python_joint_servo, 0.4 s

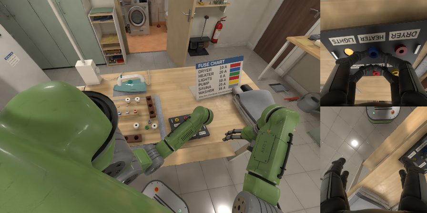R joints -8 -12 83 40 122 146 40, 511 -138 158, 0 0 -100, 0 100 0, 126, tips 18 -74 147, 18 74 147, -18 74 147, -18 -74 147. L joints -17 3 19 89 122 126 101, 521 125 35, 22 18 -96, -67 74 -2, 19, tips 18 17 146, 18 -18 146, -18 -6 142, -18 6 142. Torso joints 815. Base. Head 37 53. Camera 93 45 768, 48 37 -80, 60 -80 0
right.servo_j([-0.139, -0.209, 1.456, 0.701, 2.126, 2.541, 0.693])
right.gripper.move(0.126)
right.move_thumb(0.018, -0.074, 0.147)
right.move_index(0.018, 0.074, 0.147)
right.move_middle(-0.018, 0.074, 0.147)
right.move_ring(-0.018, -0.074, 0.147)
left.servo_j([-0.294, 0.047, 0.326, 1.556, 2.131, 2.195, 1.766])
left.gripper.move(0.019)
left.move_thumb(0.018, 0.017, 0.146)
left.move_index(0.018, -0.018, 0.146)
left.move_middle(-0.018, -0.006, 0.142)
left.move_ring(-0.018, 0.006, 0.142)
torso.move(0.815)
base.move(0.000, 0.000, 0.000)
head.move(0.648, 0.920)

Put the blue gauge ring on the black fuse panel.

right.servo_j([-0.139, -0.208, 1.455, 0.701, 2.126, 2.541, 0.693])
left.servo_j([-0.295, 0.047, 0.320, 1.554, 2.139, 2.183, 1.775])
left.gripper.move(0.004)
left.move_thumb(0.018, 0.012, 0.144)
left.move_index(0.018, -0.009, 0.143)
left.move_middle(-0.018, -0.004, 0.141)
left.move_ring(-0.018, 0.004, 0.141)
head.move(0.647, 0.920)
